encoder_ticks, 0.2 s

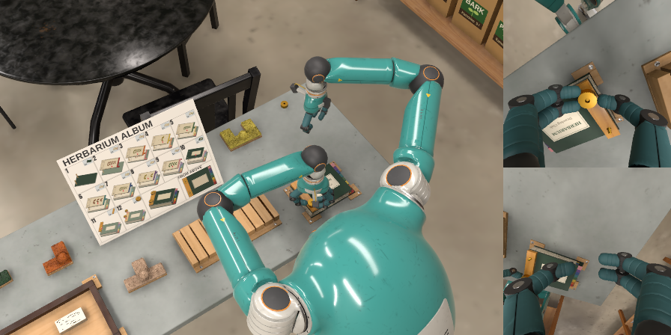R joints 90 88 -54 112 -80 96 -57, 454 -319 153, -1 -1 -100, 24 -97 0, 30, tips 0 -24 129, 12 23 130, -12 23 130. L joints 109 10 -74 97 -95 91 155, 301 -156 46, -3 -1 -100, 70 71 -3, 21, tips 0 22 130, 12 -16 131, -12 -16 131. Torso joints 411. Base. Camera -264 577 1620, 42 -37 -83, -69 -72 -3
3071,3051,1435,3322,1142,3138,1403,30,0,-24,129,12,23,130,-12,23,130,3283,2157,1204,3154,963,3079,3815,21,0,22,130,12,-16,131,-12,-16,131,411,0,0,2048

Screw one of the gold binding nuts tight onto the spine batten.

3072,3051,1435,3321,1142,3138,1404,30,0,-24,129,12,22,130,-12,22,130,3278,2160,1207,3161,956,3079,3933,17,0,22,129,12,-11,131,-12,-14,131,411,0,0,2048
